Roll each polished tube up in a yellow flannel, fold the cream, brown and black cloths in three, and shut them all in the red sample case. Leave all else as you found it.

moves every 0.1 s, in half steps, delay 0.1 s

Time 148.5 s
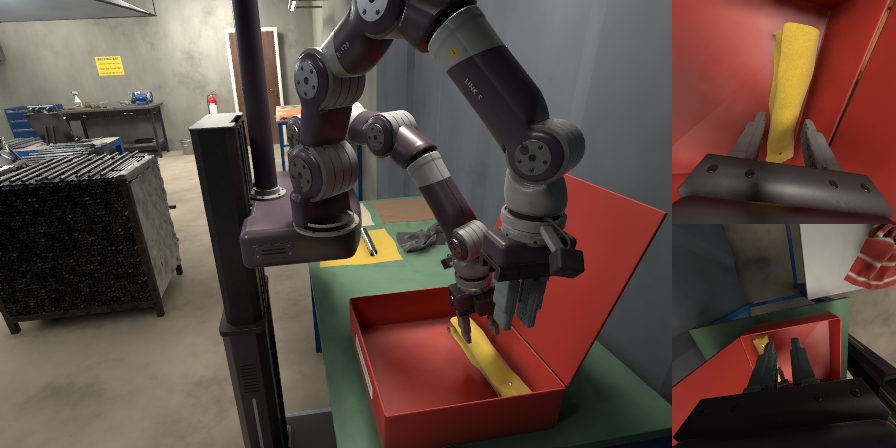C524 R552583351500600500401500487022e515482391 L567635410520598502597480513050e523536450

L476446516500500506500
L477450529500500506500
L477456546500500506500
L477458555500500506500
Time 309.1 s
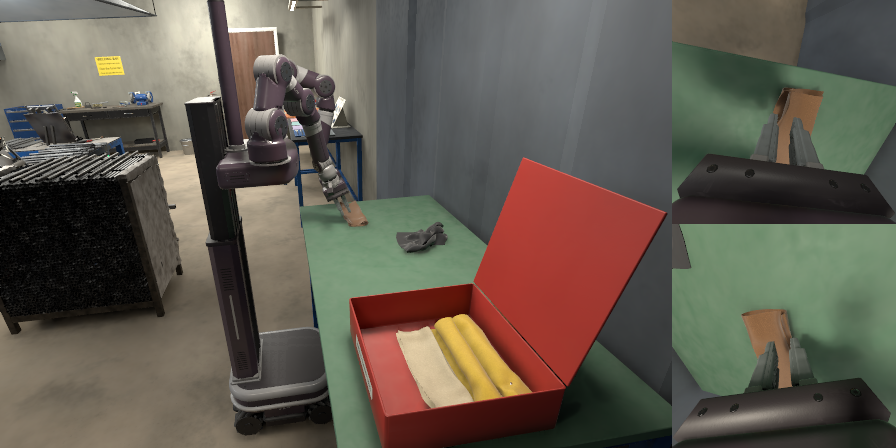C524 R501645613537593505408538488020e463531581 L495645656537593509592462512019e481523653

hold
R499494496504512505528 L500494500495490504528
R500490496506524510500 L502490499490478508500
R503488497507528512500 L504488500489472511500
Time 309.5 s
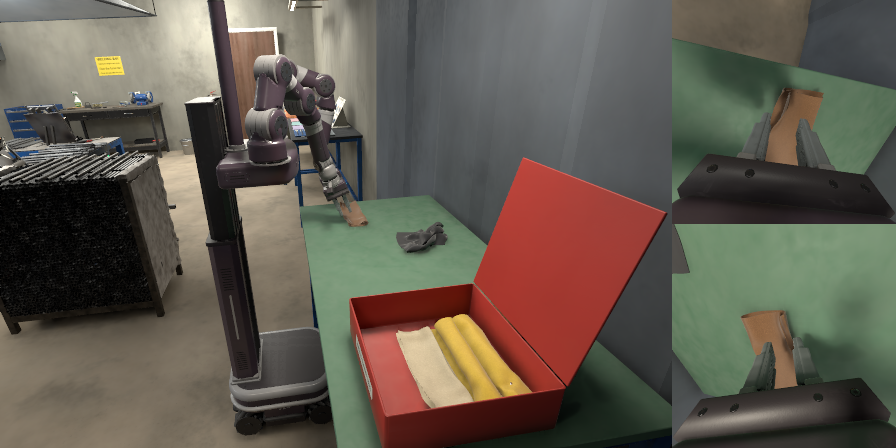C524 R501644613535594504407535494043e463530582 L495644656535593509592464518048e481522653

R505488496507528512500 L504488500489472511500
R505488496507528512500 L503488501489472511500
R503488497507528512500 L502486499488472509500
R501488497507530512500 L502486499488472509500
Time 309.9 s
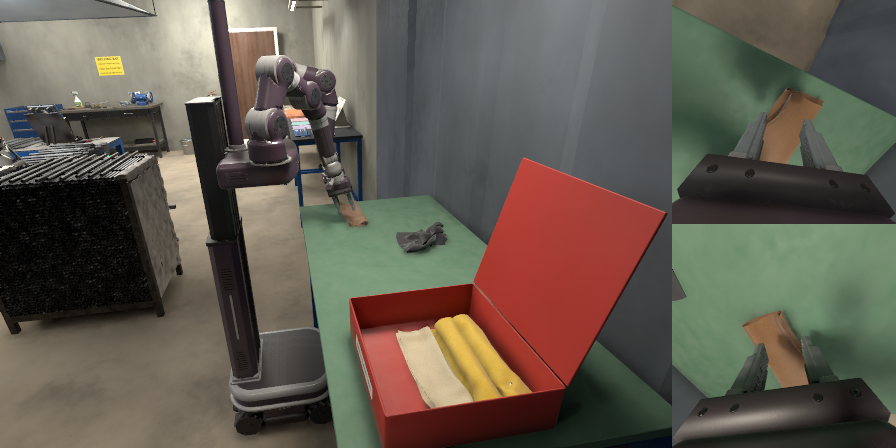C524 R502642612527596503405526515048e468526583 L496642657526596507588473539047e482518652

R503488497507530512500 L502488499488472509500
R505494496504530511500 L506494500490470508500
R507498497504532509500 L509498501493468509500
R510500498504532509500 L511500500495468509500
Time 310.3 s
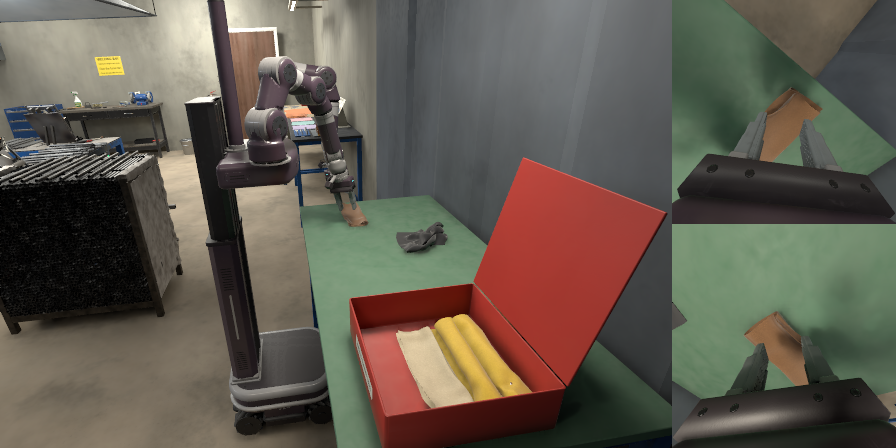C524 R503641612520598502409518537048e473522585 L497641657519598504579482559047e482515653

R510500498504532509500 L511500500494468507500
R510500498504534509500 L508500499494468507500
R508500499504534509500 L508498499495468509500
R508500499503532507500 L508498499495466509500
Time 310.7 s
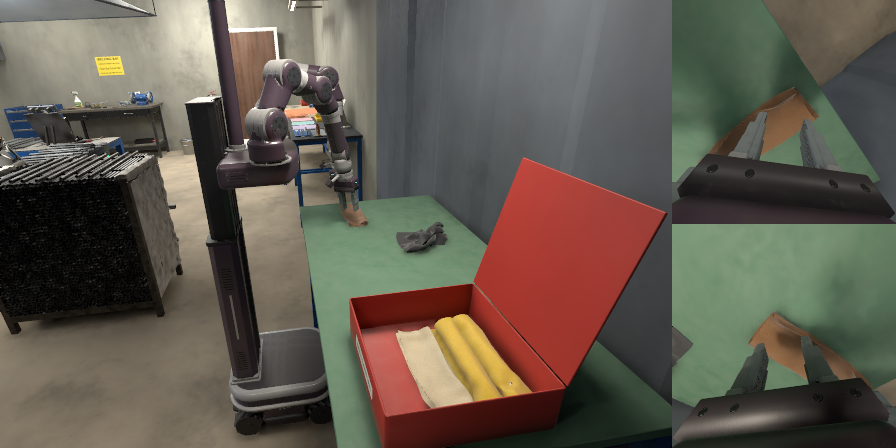C524 R506641612513599500419510558048e478522587 L500641657512599503564490577047e485515652

R511500500503532507500 L511500500494466507500
R511498500504532509500 L511500500496468506500
R510500498504532509500 L510500498494468507500
R508504499502534506500 L510504498496466506500
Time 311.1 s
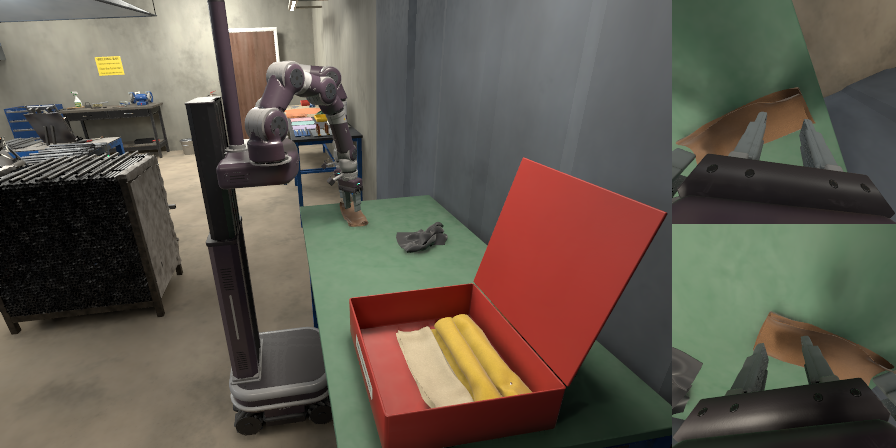C524 R508641612506600500435504576048e481523587 L502641658507600502543496590047e487515652

R508508499501536504500 L507508497497466503500
R509510501501536502500 L506510498497466503500
R507510501501534502500 L506510500499464503500
R507510501501534504500 L511510500499464503500
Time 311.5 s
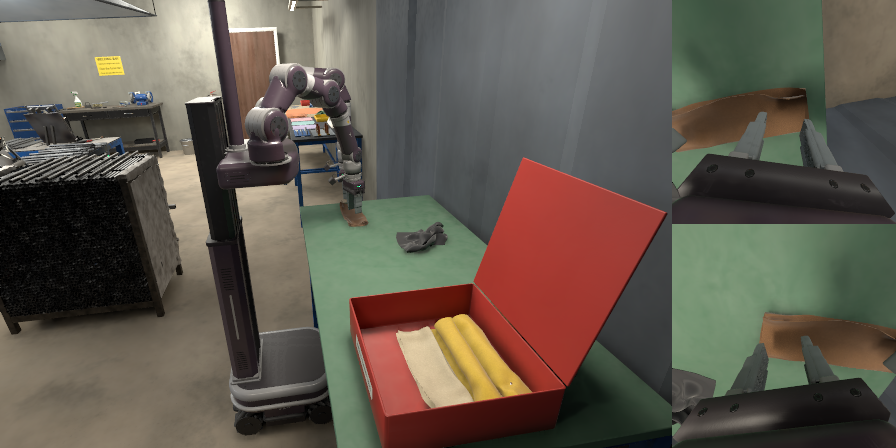C524 R510643613504600500457502590048e484525587 L504643657503600501519499598047e491517653

R509510501501536504500 L508510499499464503500
R509510501501536504500 L509510496499466503500
R506508500499532503500e520506512 L507508497501468502500e504508500
R504504499501520502500 L504504499501480502500
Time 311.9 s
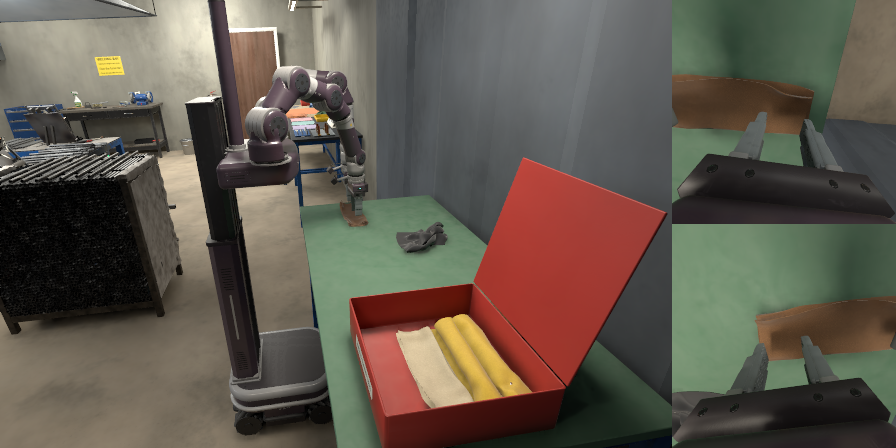C524 R512646613500600500481500598048e486529587 L507646658501600500494500600047e493520653

R500502500500508500500 L502500499500492500500
hold
hold
R490516496 L490516496
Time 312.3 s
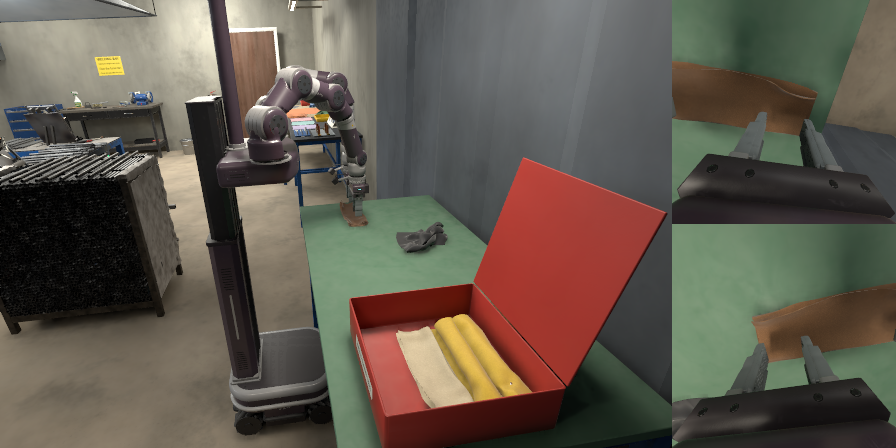C524 R513646613500600499487501599048e488529589 L507646658500600500487500599047e493521653

R483534494 L481532495
R478530494 L477528496
R479512496 L477512496
R477504496 L474504495
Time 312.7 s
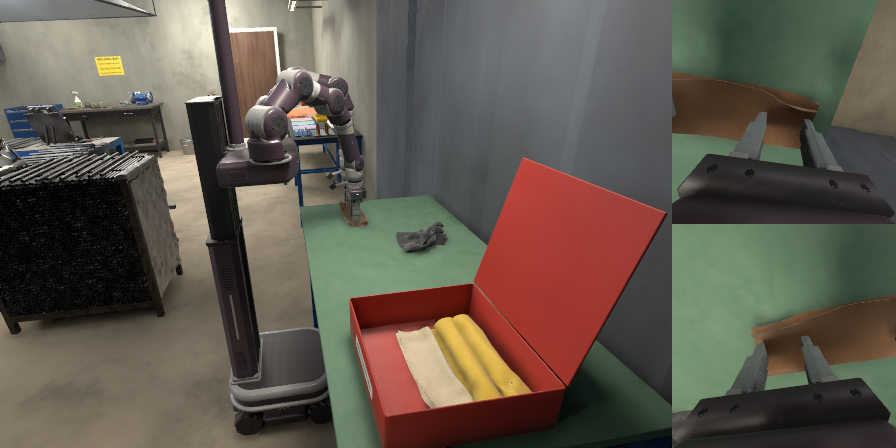C524 R510652613500600499487501599048e488533590 L504651657500600500487500599047e494525653

R476504494 L476502494
R475508493 L476506494
R476510494 L479510496
R484512498 L483512496
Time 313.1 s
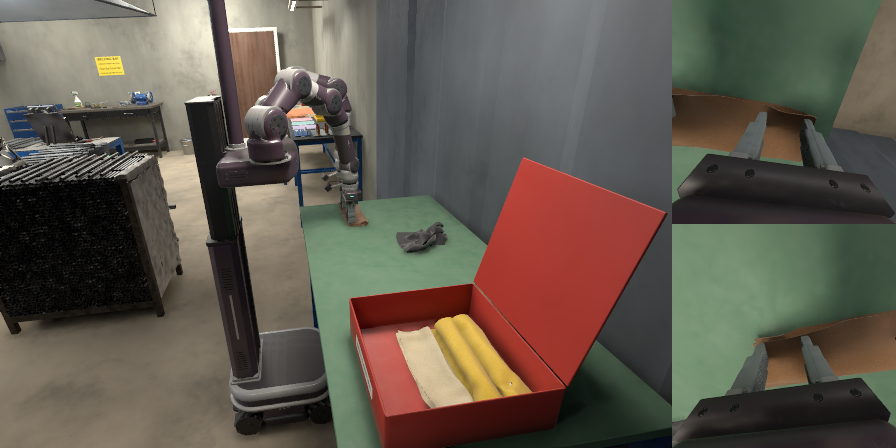C524 R505653612500600500487501599048e486533591 L499653657500600500487500599047e493526654

R493510499 L490512497
R497506497
hold
hold
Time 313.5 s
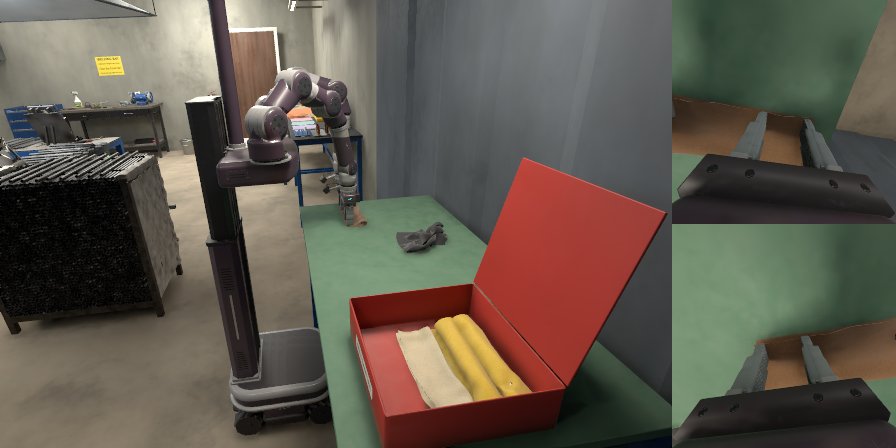C524 R503655612500600499487501599048e485534591 L498655657500600500487500599047e493529654

hold
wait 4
R500480496 L500480500
R505462491 L504462505
R518462480 L514462520
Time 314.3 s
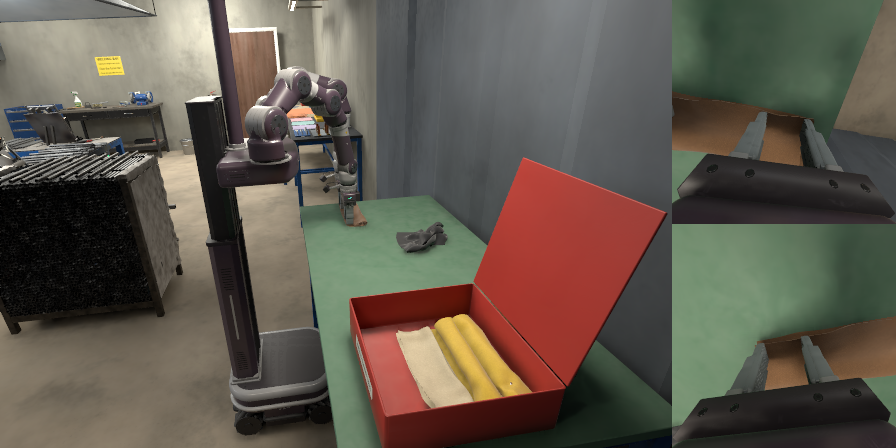C524 R504653612500600500487500599048e485533591 L498653657500600500487500599047e493527654

R529474471 L522476532
R536490471 L527492535
R532502477 L526502526
R518504486 L515504516
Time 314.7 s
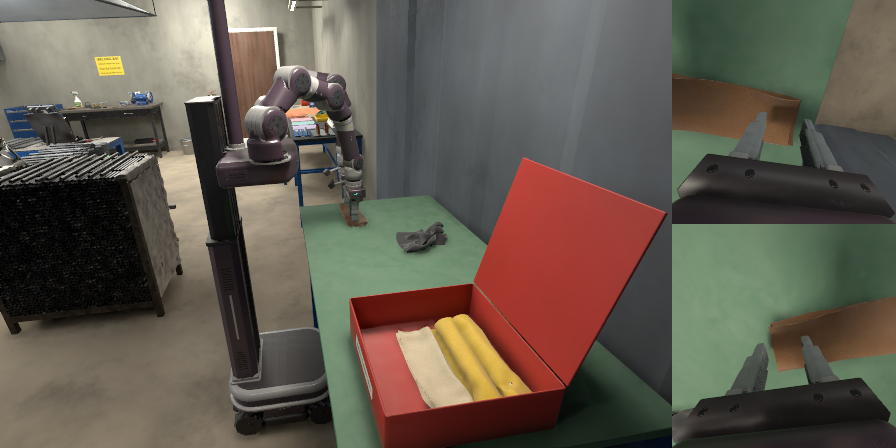C524 R510649607500600500487500599048e488528587 L503649663500600500487500599047e492523658

R504500494
hold
hold
L499498496
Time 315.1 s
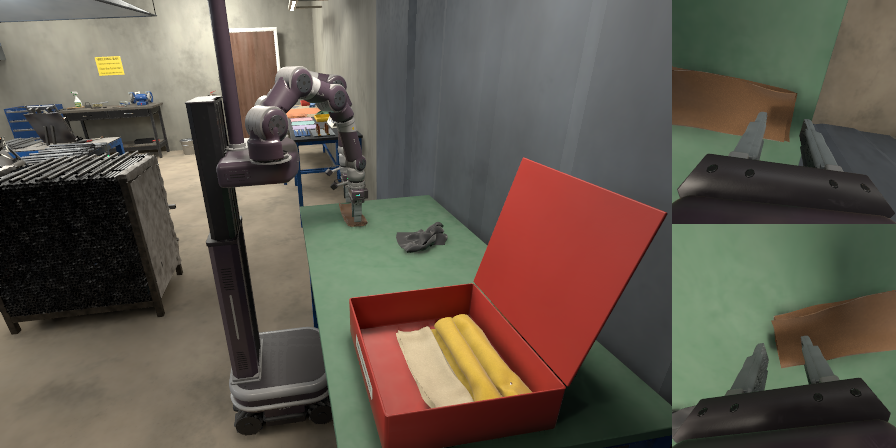C524 R511649606500600500487500599048e489529586 L504649665500600500487500599047e492524659

R499500498
hold
hold
L499498496
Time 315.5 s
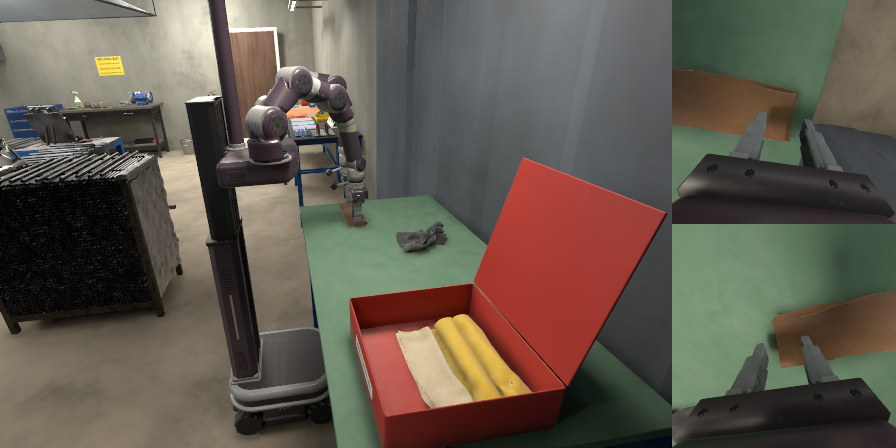C524 R511649606500600499487501599048e489529586 L504649664500600500487500599047e492524659

hold
hold
hold
R501512502504500500500 L500512496497500499500
R500526504506500500500 L499524492496500500500
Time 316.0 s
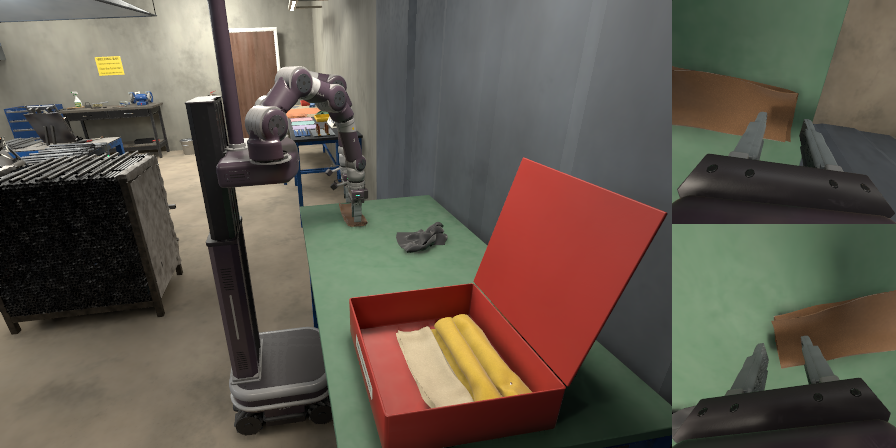C524 R511650606500600500487500599048e489529586 L504650664500600500487500599047e492524659

R499526503504500500500 L499524492496500500500
R498520501 L499516496
R499516498 L497514499
R499512498 L497514497
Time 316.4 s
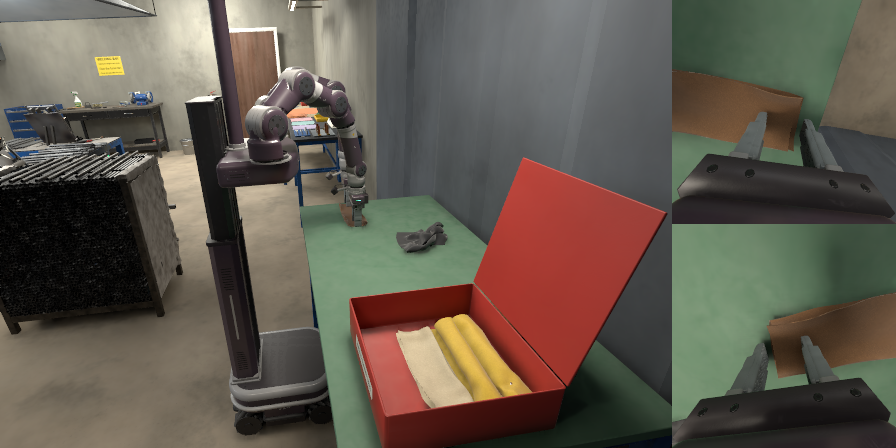C524 R511655606499600502487498599048e490534586 L504655663500600497487503599047e490529659

R497508503 L500508494
R496506506 L500502489
hold
R498504501
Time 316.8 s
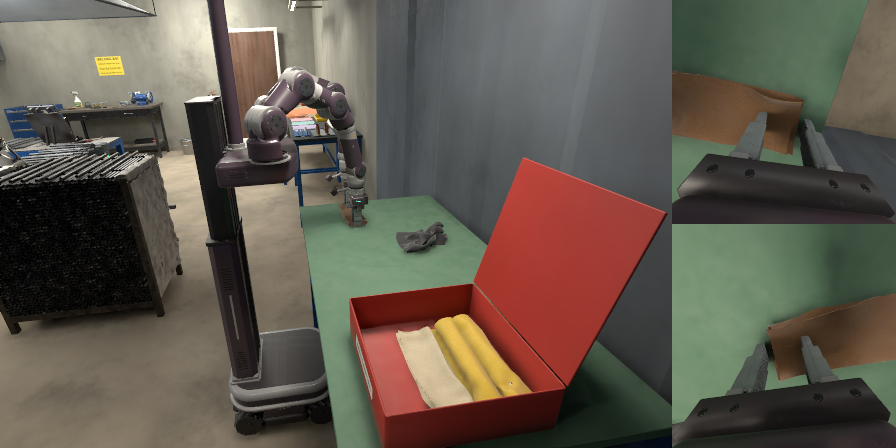C524 R511656608500600503487497599047e490535587 L504656662501600497487503599047e491531658

hold
hold
R497504503500500500497 L499502492500500500497
R497504508 L499502487
R496504510498500501497 L500502485500500500497
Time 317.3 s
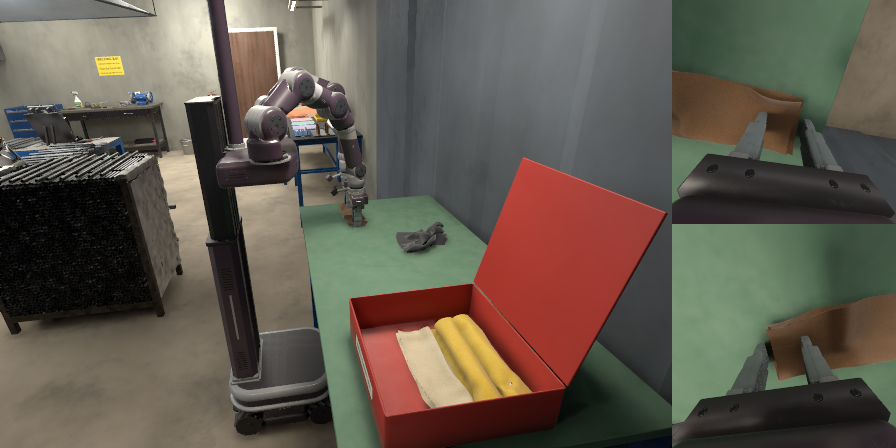C524 R511656608500600503487497599044e490535587 L504656662501600497487503599046e490531658

R496504510 L499502486502500499497
R496504506500500500497 L498502490503500501497
R496504501500500500500 L495502493501500502497
R497504499498500501497 L496502495500500500497
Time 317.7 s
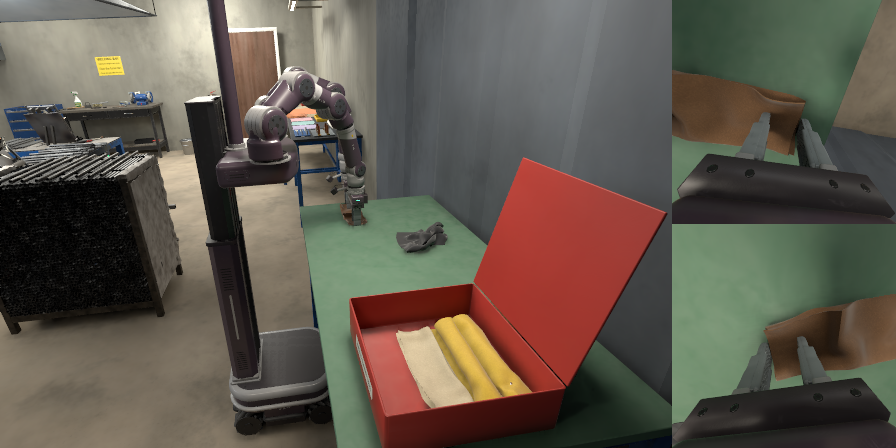C524 R511656610500600503487497599038e490536588 L505656660501600497487503599039e491531656

L497502497500500500497
R497504497498500501497 L497502499500500500497
L496502500501500502497
R496506495500500500497 L496502500501500502497
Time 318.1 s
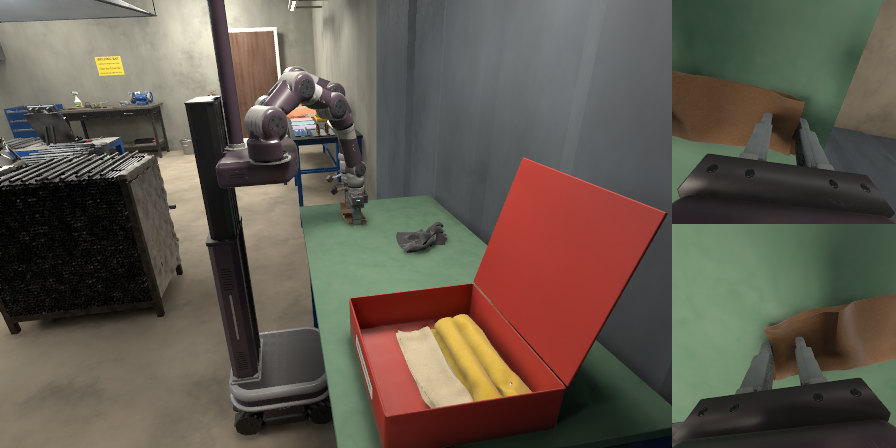C524 R511656611500600503487497599033e490536588 L505656659501600497487503599034e491531656

L497502497500500500497
R496506495498500501497
L497504499502500499497
R496506495498500501497
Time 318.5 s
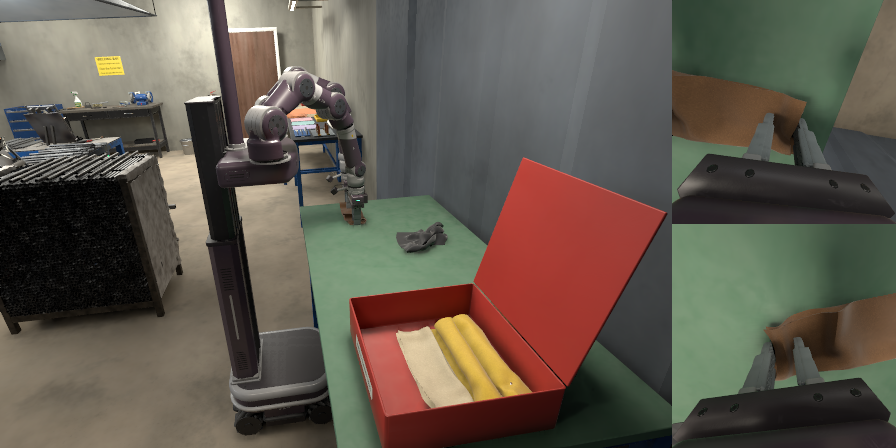C524 R511656611500600503487497599029e490536588 L505656659501600496487504599030e490531656

L497502499501500502497
R498506494498500501497
L497504497500500500497
R496506495498500501497
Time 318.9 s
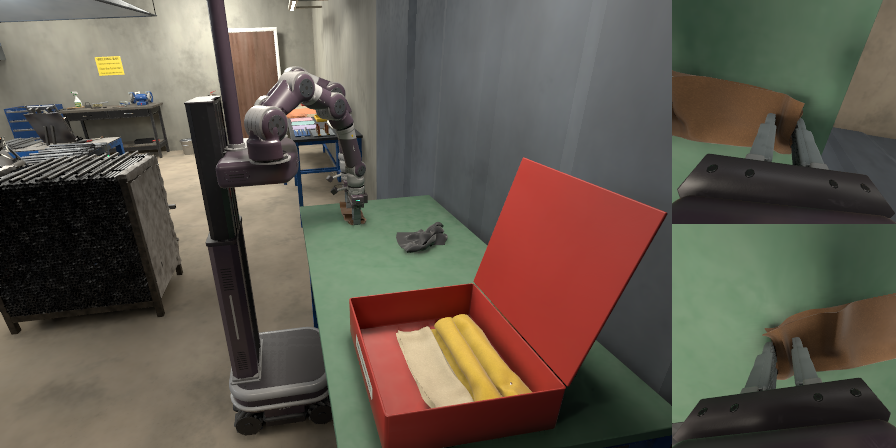C524 R511656611500600503487497599025e490536588 L505656659500600497487503599026e491531656

L496502500503500501497
R495506493498500501497
L497504497500500500497
R496506495498500501497 L497504497500500500500
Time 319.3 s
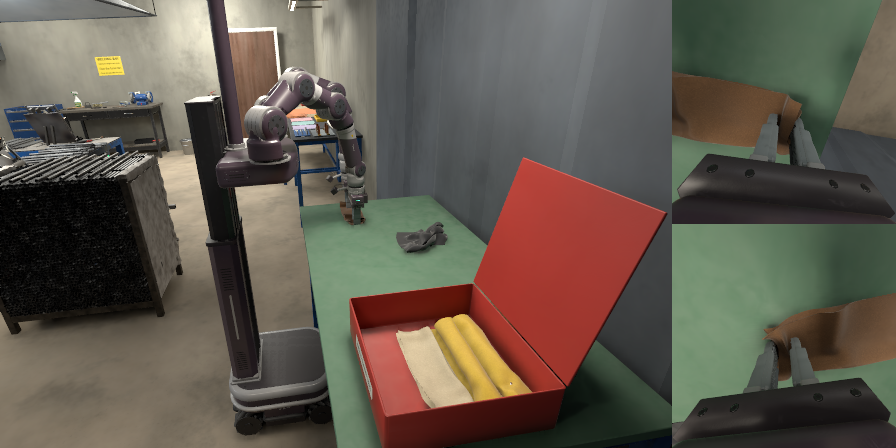C524 R511656611500600503487497599021e490536588 L505656659500600497487503599021e491530656

hold
hold
hold
R496506500498500501491 L498504494500500500492
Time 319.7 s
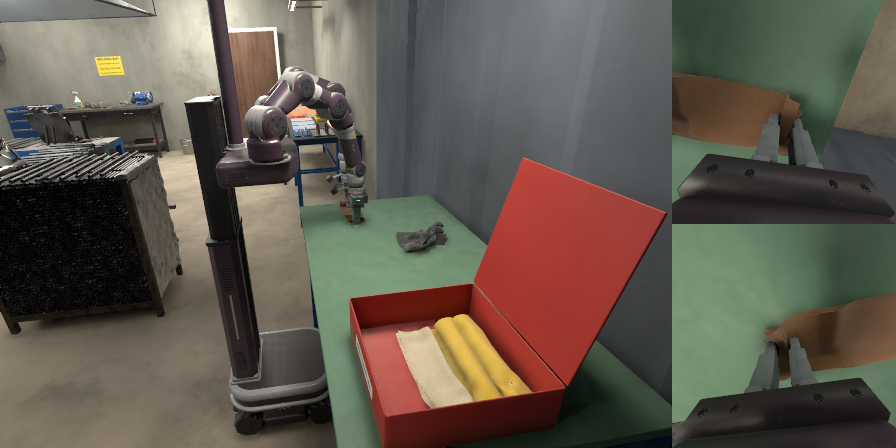C524 R511656611500600503487497599020e490536588 L505656659501600497487503599018e491531656

R495506504 L498504490
R494506502500500500494 L498504490501500502494
hold
hold
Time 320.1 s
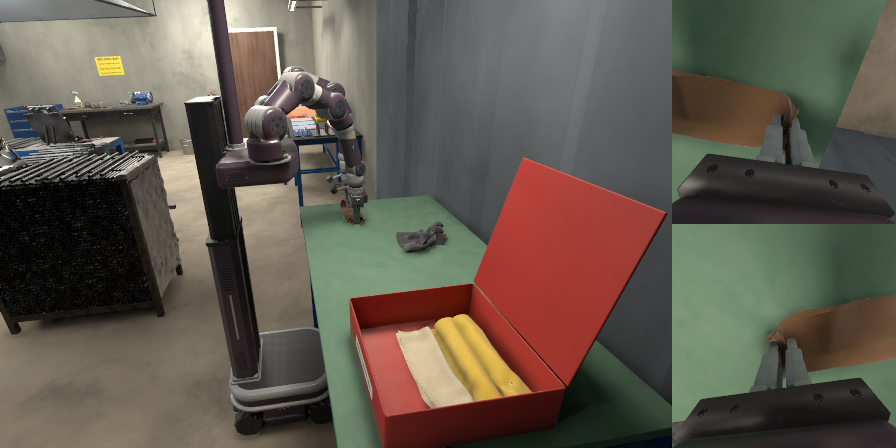C524 R511656612500600503487497599012e489536589 L505656658501600497487503599011e491530655

L497504497500500500500
R497506497498500501495 L497504497500500500495
hold
hold
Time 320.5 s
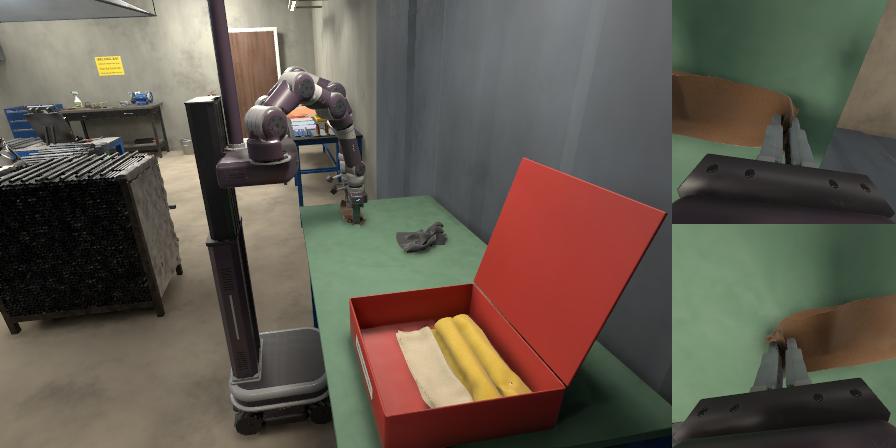C524 R511656612500600503487497599012e489536589 L505656658501600497487503599011e492530655

R497496497498500501500 L497494499
R497488497 L496486500503500501500
R499480496496500500500 L498480501504500500500
R498474494 L497476499504500500500
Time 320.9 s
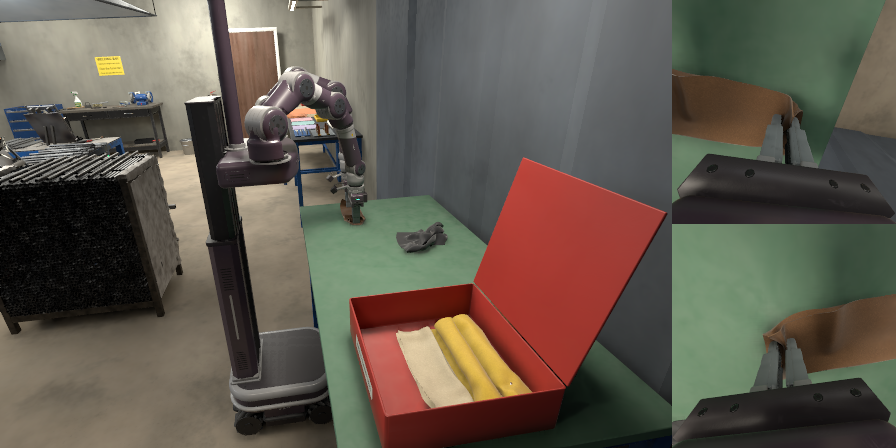C524 R511655612500600502487498599012e489535589 L505654658500600498487502599011e492529655

R498468494497500499500 L497470497
R498466494 L498466494
R499464496 L500464494
R500466494 L498468494
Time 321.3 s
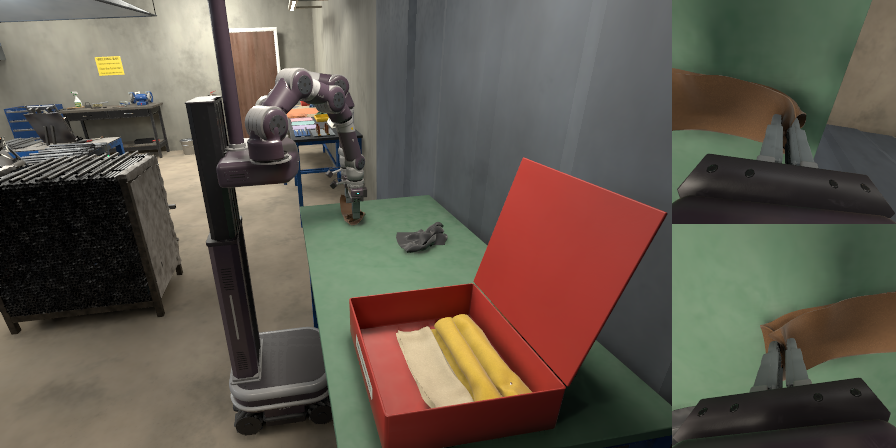C524 R511649611500600500487500599012e488529589 L505649658500600500487500599011e495523655

R500478494 L499478496
Le514492503
hold
hold
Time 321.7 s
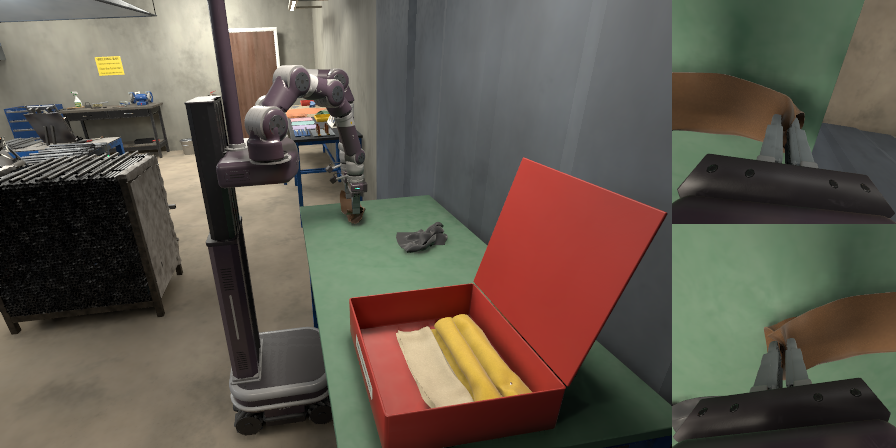C524 R511644610500600500487500599012e488525588 L505644658500600500487500599011e495518654

hold
hold
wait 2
L497498499
hold
